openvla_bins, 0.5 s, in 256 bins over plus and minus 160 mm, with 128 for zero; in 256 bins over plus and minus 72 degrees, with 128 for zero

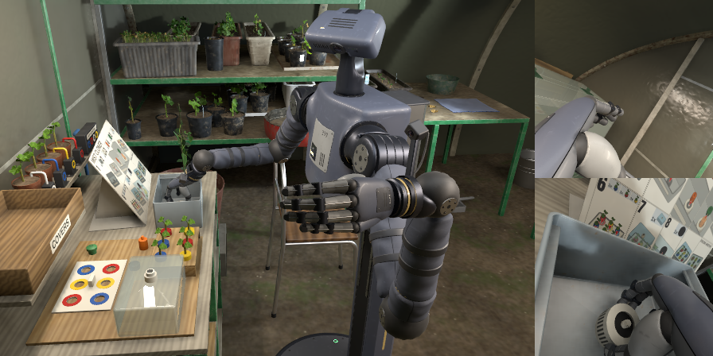R -320 101 1622, -1 89 45, -92 -18 35, 49, tips 16 13 124, 24 77 125, 6 78 125, -10 43 56, -22 41 51. L 46 20 649, -96 2 27, 26 -6 96, 96, tips 15 12 123, 21 -106 124, 4 -106 125, -13 -107 122, -28 -104 102. Base. Camera 828, 0 -90 -43

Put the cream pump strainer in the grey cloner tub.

128 127 128 128 128 128 172 128 107 130 129 143 129 128 143 130 128 127 130 128 127 129 128 128 128 128 128 128 255 128 128 128 128 128 128 128 128 128 128 128 128 128 128 128 128 128 128
